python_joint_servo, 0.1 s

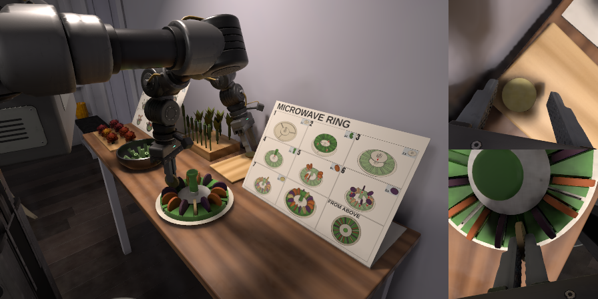R joints 89 -9 -114 109 -68 -9 75, 345 23 75, 0 0 -100, -74 -68 0, 7. L joints 85 15 -117 59 -40 9 -88, 692 134 57, 24 -29 -93, -77 -64 0, 60. Torso joints 806. Base. Camera 206 -695 497, 37 83 -43, 91 -42 -4
right.servo_j([1.549, -0.163, -1.987, 1.909, -1.186, -0.154, 1.304])
right.gripper.move(0.007)
left.servo_j([1.475, 0.253, -2.044, 1.031, -0.704, 0.165, -1.540])
left.gripper.move(0.060)
torso.move(0.806)
base.move(0.000, 0.000, 0.000)

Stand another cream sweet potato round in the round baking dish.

right.servo_j([1.530, -0.165, -2.002, 1.892, -1.178, -0.169, 1.289])
right.gripper.move(0.006)
left.servo_j([1.453, 0.239, -2.051, 0.991, -0.689, 0.177, -1.555])
